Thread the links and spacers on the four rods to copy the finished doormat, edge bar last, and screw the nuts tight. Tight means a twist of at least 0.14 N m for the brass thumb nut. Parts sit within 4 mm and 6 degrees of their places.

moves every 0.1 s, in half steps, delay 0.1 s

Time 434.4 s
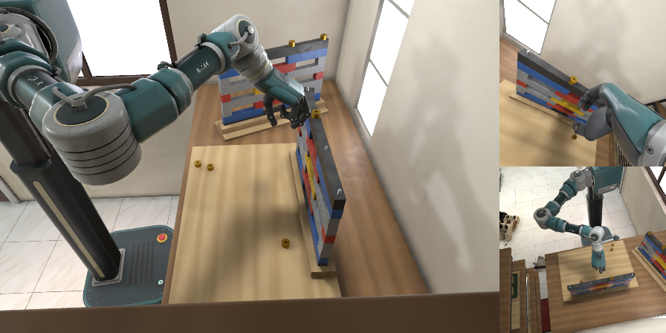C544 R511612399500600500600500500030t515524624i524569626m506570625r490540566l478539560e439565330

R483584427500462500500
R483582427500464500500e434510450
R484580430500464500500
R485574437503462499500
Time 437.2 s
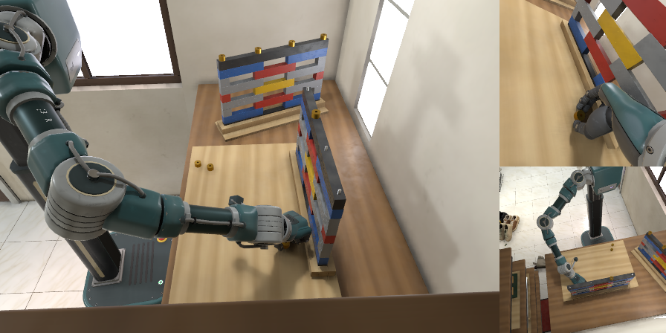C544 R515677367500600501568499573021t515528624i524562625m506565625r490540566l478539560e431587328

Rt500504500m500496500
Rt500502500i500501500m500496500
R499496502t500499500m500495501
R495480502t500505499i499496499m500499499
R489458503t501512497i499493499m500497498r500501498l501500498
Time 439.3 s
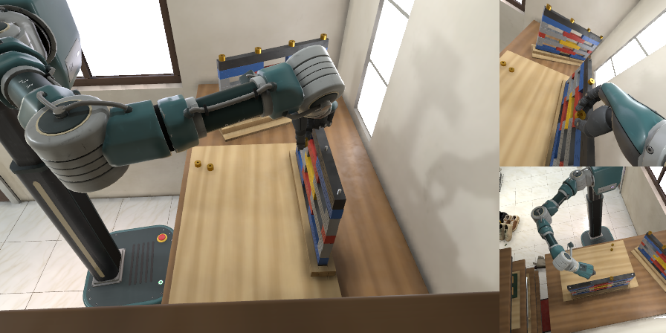C544 R525601382500600501527499596013t515532624i525558625m506561625r490541556l478541551e445562337

R560516503
R536518501
R514512499
hold
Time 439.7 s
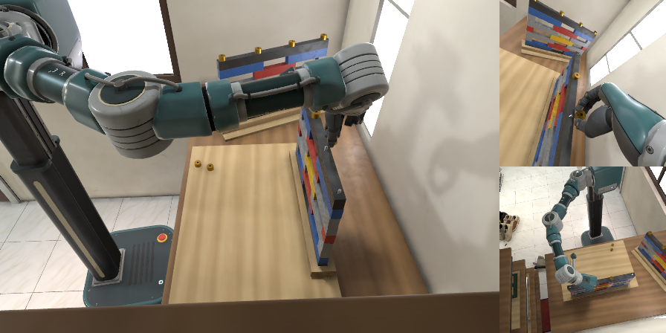C544 R537604383500600501527499596013t515532624i525558625m506561625r489543556l478542551e452563347

R496500503
hold
R496500503
hold
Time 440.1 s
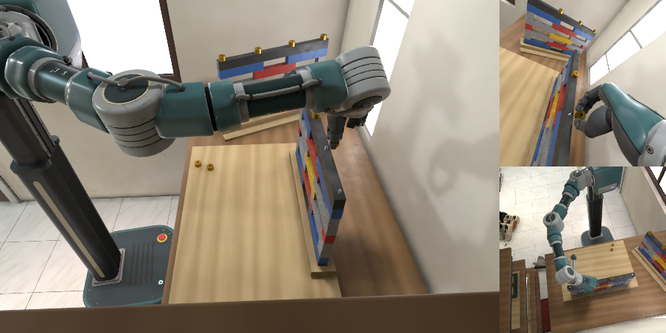C544 R537605383501600501528499596013t515532624i525558625m506561625r489543556l478542551e452563347

Rt503516495
Re503494504
hold
hold
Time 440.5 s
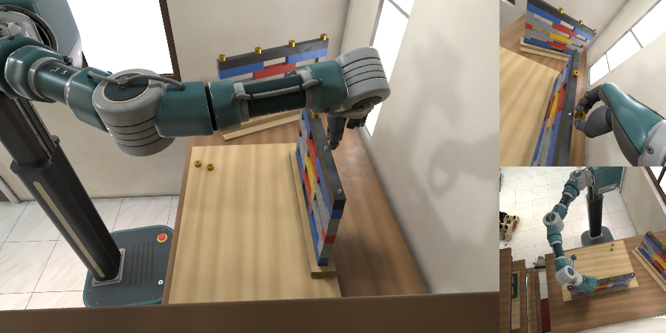C544 R537605383500600501528499596013t515532624i525559625m506561625r489543556l478542551e452562347

hold
R494498503501500503500
R491498504503500506500
R488500505508500511500
R486500504509500512500
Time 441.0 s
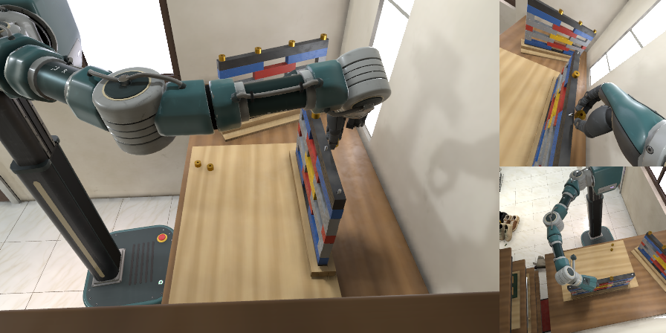C544 R536605383497600502528498596013t515532624i525559625m506561625r489543556l478542551e453562348

R487502502508500511500
R490502501504500509500
R492500502503500506500
R494498503
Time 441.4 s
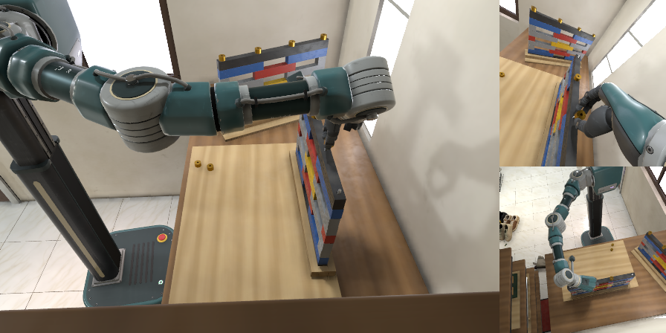C544 R534605383490599508528496596013t515532624i525559625m506561625r489543556l478542551e454563350

R492500502
R492502502i497490497
R492502502
R494502503
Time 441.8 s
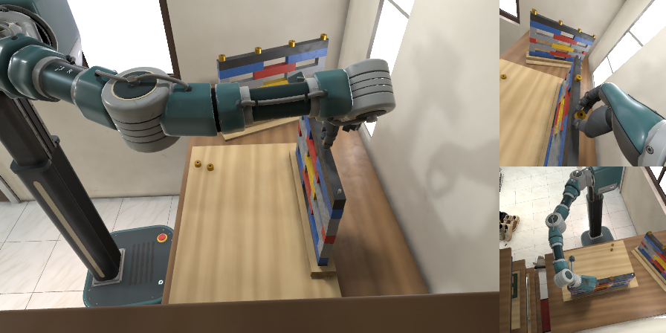C544 R534606383489599508528495596013t515531624i524559625m506561625r489543556l478542551e454564349

hold
R496502503
R496502503
R496504503
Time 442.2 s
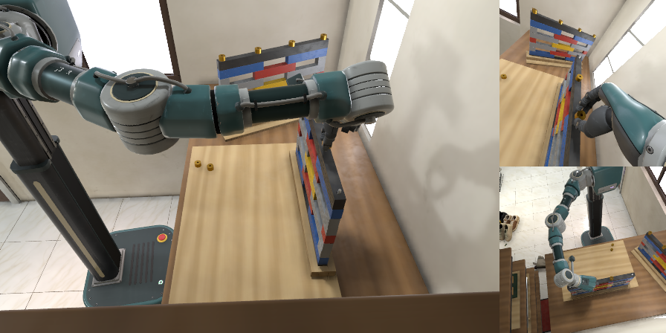C544 R534607383489599508528495596014t515531624i523559626m506561625r489543556l478542551e454564349

R496504503
R495504502
R495502502
hold
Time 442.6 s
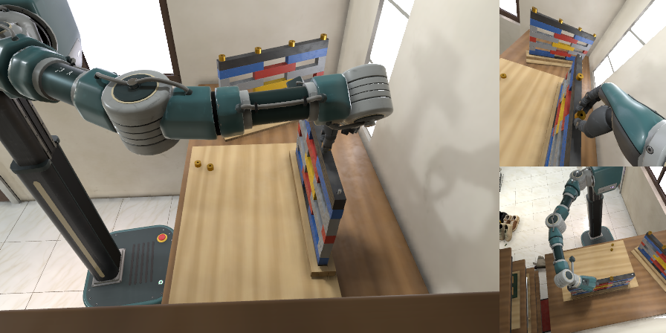C544 R533608383489599508528495596014t516531624i523559626m506561625r489543556l478542551e454565349

hold
R496502503
R496504503
R496504503
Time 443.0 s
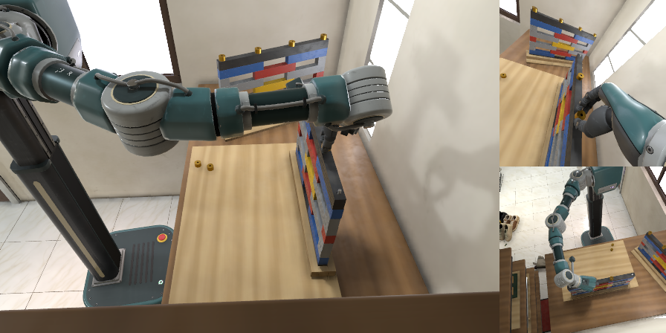C544 R534608384489599508528495596014t516531624i523559626m506561625r489543556l478542551e454565349

hold
hold
R495500502491500488500
R494500503483506477500t501514495
R492500502485540482500t501513496i499491496m500494498
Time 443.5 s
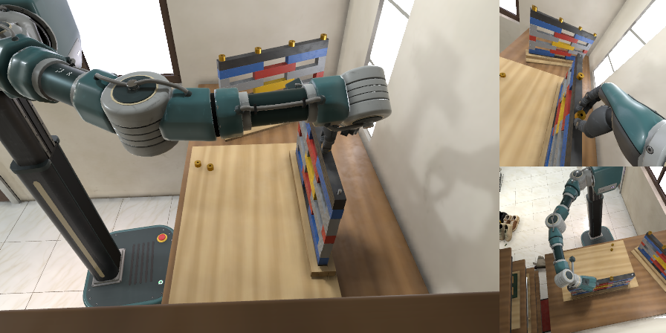C544 R534608384495600504528497596013t516531624i523559626m506561625r489543556l478542551e451564344

R493502501493576492500t501512497i499492497m500495498e447486427
R496502500499590497500
R496500500501588498500t503513496
R497502501500586500500
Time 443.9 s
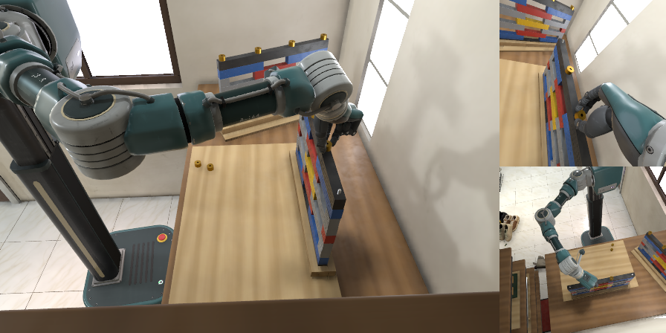C544 R533608384501600500570500571014t514531624i524558625m506562625r489543556l478542551e441561332

R497502501500586500500t503512497
R496502503498586499500
R497502501498592499500
R497502501498600499500
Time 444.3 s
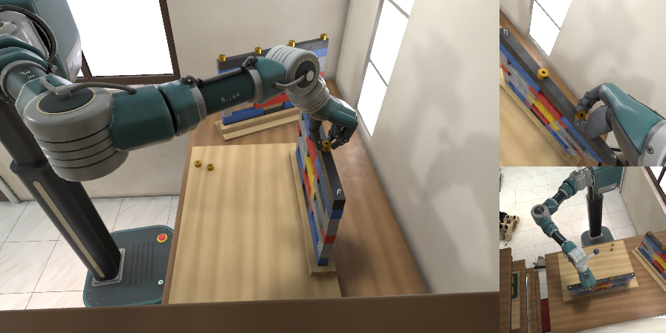C544 R533608384501600500598499519014t514531624i524558625m506562625r489543556l478542551e441558332

R497502501498604499500t503511497
R497502501498606499500
R499500502497606501500i498493497m500495498
R498502504499606502500t503510497e556494586
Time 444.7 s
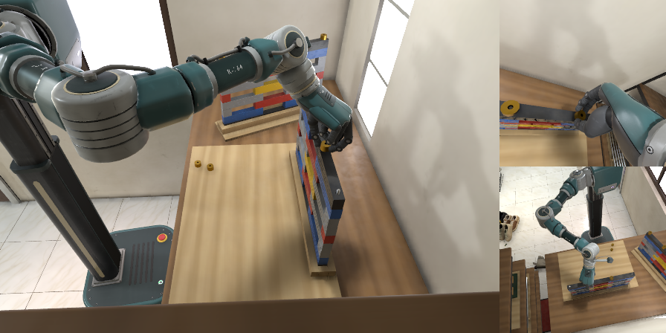C544 R533609384501600500586499448014t515531624i524558625m506561625r489543556l478542551e450557343

R496502503499606502500i498494498
R495500502497606501500t503512497i498493498e551498601
R496500503497606501500t503516495i498492497m500494497
R495500504499602502500t503513497i499493498m500495498
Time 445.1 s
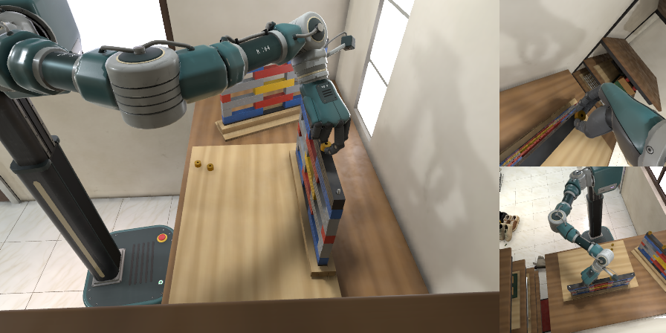C544 R534609383501600499528499404014t515531624i523558625m506561625r489543556l478542551e459556362

R494500503499570502500t501505499i500497499m500498499
R493500505499528502500t500499500i500501500m499500500
R494500503501472503500t500498500m500501500
R494500503501426503500t500497500i499501500m500501500e479488431
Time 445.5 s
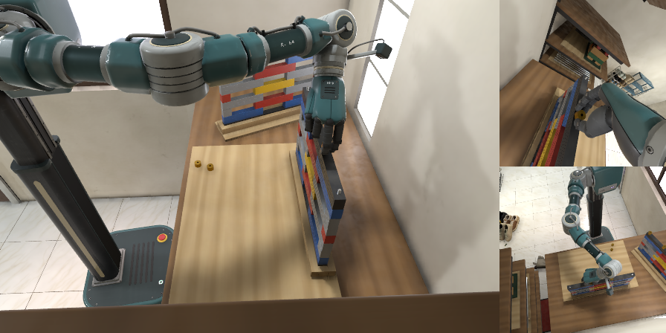C544 R534609384500600499490499401016t515530624i524560625m506563625r489543556l478542551e462558368

R495500502500400500500t500497500i499501500m500502500
R494498503502394501500
R495498504502394501500i500501499m500501500e453492408
R495498504502396501500
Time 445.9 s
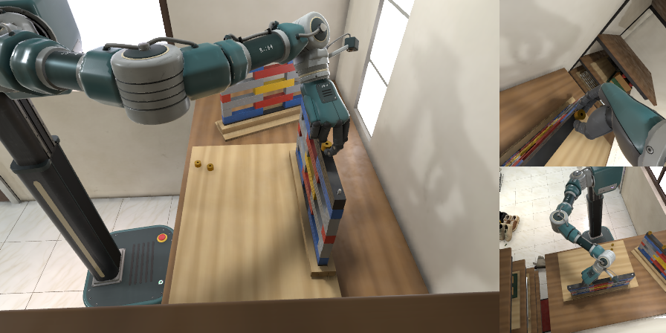C544 R533609384500600499556500417022t515527624i523563626m506565625r489543556l478542551e453556349

R496498503500396500500i500499499
R496498500502396501500
R496498500502396501500
R497498501503398499500e461508455
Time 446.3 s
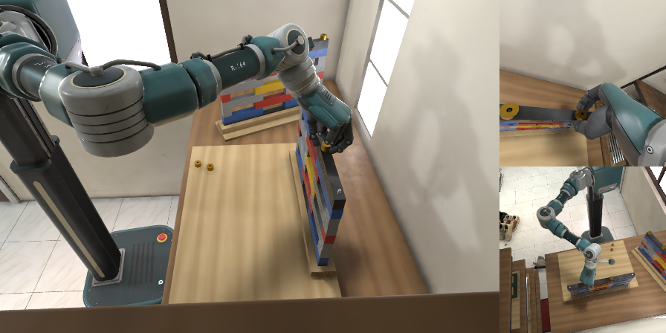C544 R533609384499600499597500477022t515527624i524563625m506565625r489543556l478542551e443557335

R498498499503404499500i500498500
R500496500503412499500
R500498500503416499500
R500498500502418501500
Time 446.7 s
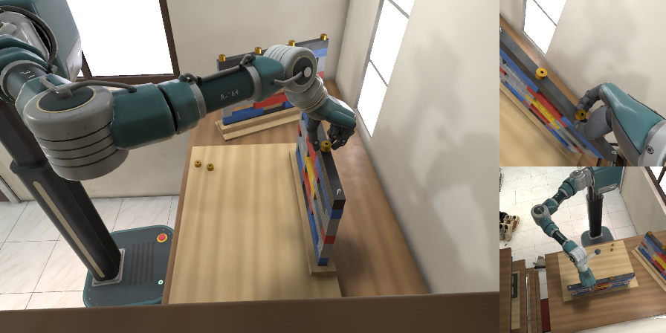C544 R533609384500600499590500543021t515527624i524562625m506565625r489543556l478542551e440560331

R498498499502416501500
R497498501502410501500
R497500501502406501500t500501500i500501500r500498505l501498504
R496500503500430500500t500505500m500495500r501497510l501497508
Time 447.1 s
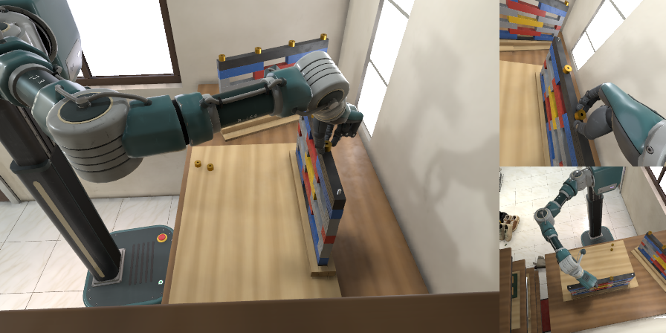C544 R533609383500600500549500587021t515527624i524562625m506565625r489543556l478542551e447564339

R496498503501468498500
R496496500500496500500t500503500i500501500m500499500
R496498500500506500500t501505499i500498500m500500499
R496498503498532499500t501510497i499495499m500496498r500500498l500501498
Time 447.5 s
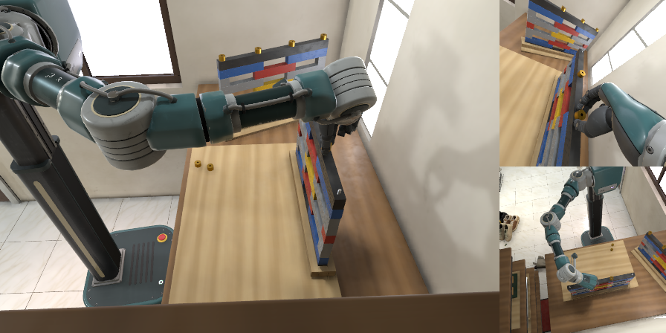C544 R533609383500600501530499595018t515530625i524563625m506563626r490540566l479539559e449565342

R496500503498568499500t501513496i499493498m500493497r500500497l501500497
R496498503498590499500t501510497i499496499m500495498l501500497
R496496503501592498500t501511497i499494499m500493498r500500497l501501498
R498496504501588498500t502513496i499493498m499492497r500500497l500500498
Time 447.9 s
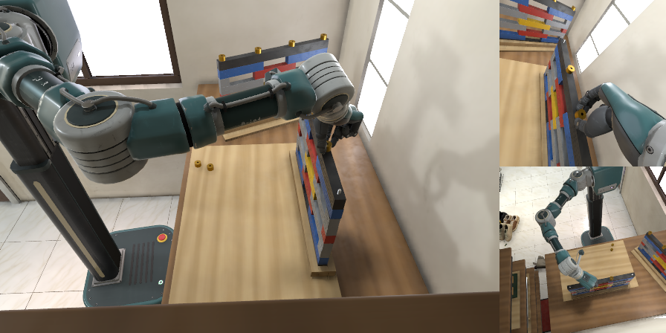C544 R533609383500600500570500571015t515532624i524561625m506562625r491540563l479539556e441563332

R498498504500586500500t502515495i499492497m499491496l500500498
R498498504498588499500r500500497l500500498
R496498503498594499500m500492497l500501498e516502516
R496498503499600497500r499501497l500501498
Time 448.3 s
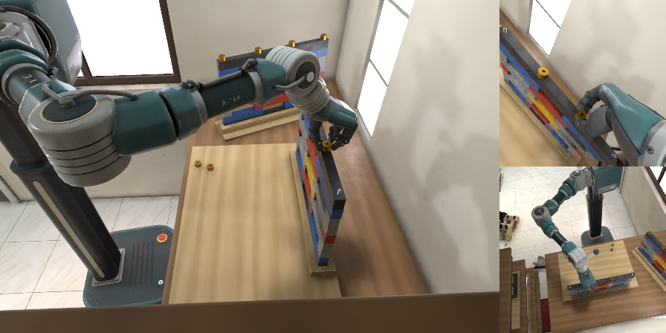C544 R533609384500600499598500518014t515532624i524560625m506562625r491540559l479540553e441561332

R498498504501604498500
R498496504498606499500
R498498504497606501500r500501499l500501499e556492577
R498498504497606501500e554484585
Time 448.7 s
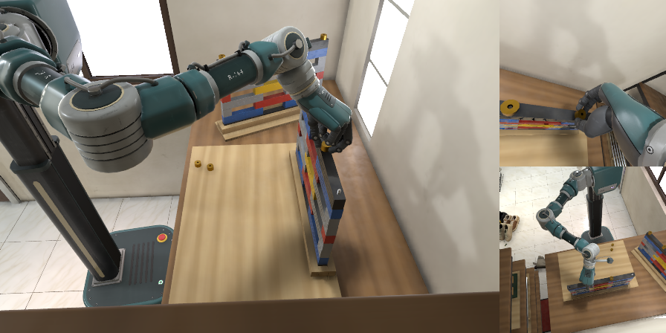C544 R533609384501600500585499447014t515533624i524561625m506562625r490541557l479541552e450561343

R499496502500606500500
R497496501500606500500r500502499
R496498503499606502500e542508606
R496498503499604502500t502513496i499494498m500493497
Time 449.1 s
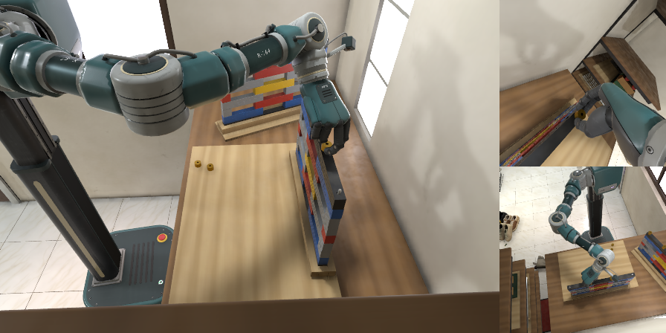C544 R534609384500600500527500404014t515532624i524560625m506562625r490542556l478542551e460560362

R495498502499574502500t501505499i499498500m500497499r500499500
R494498503498534499500t500499500i500501500m500501500
R495496502500508500500
R495498502t500498500i500501500m500501500
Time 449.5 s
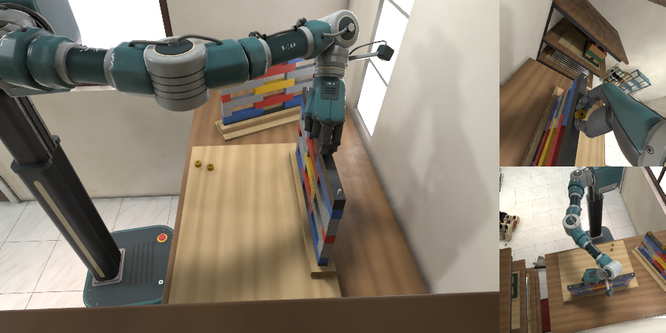C544 R534609384500600499484499401017t515531624i524562625m506563625r490542556l478542551e463561372

R496498503500500500500i500502500m500502500
Rt500499500
R496500503500498500500
R497500501500468500500
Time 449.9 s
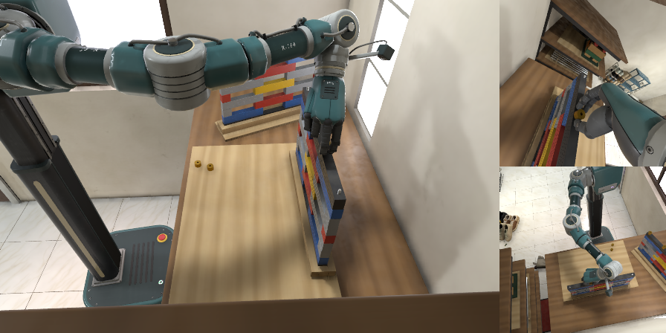C544 R534609384500600499484499401020t515529624i524564625m506565625r490542556l478542551e463561372

R496498498503428499500
R495498497504402497500
R494498499503396499500
R496498503502396501500r500499502l500499502
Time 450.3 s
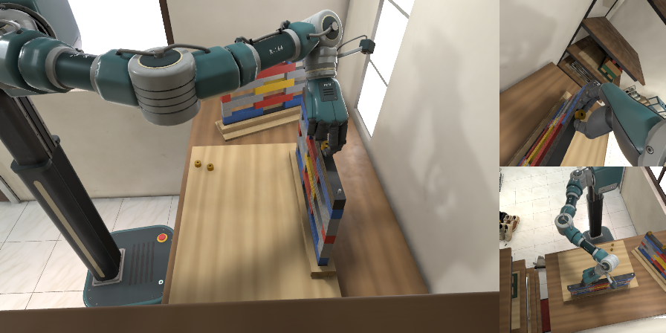C544 R534609383501600501534500406021t515529624i524564625m506565625r490542556l478542551e456561354

R497498505502394501500
R498498504502394501500
R497498501500394500500i500501500r500499504l501499503
R497498501501396498500t500499500l501499504
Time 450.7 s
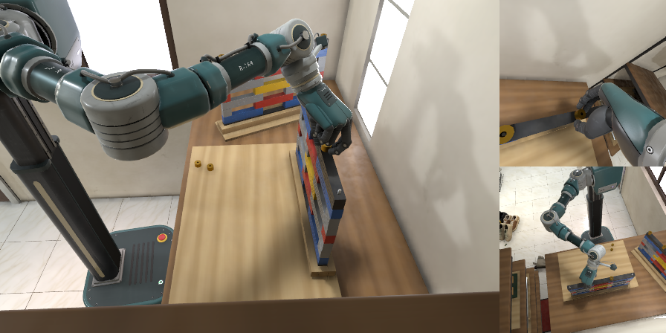C544 R533609384499600500589501455021t515529624i524564625m506565625r490541558l478541553e446562338

R497498501503396499500r500499503l500500503
R497498501502400501500r500500502l500500503
R500498500503408499500r500500502
R501498503503412499500r500500502e499492497
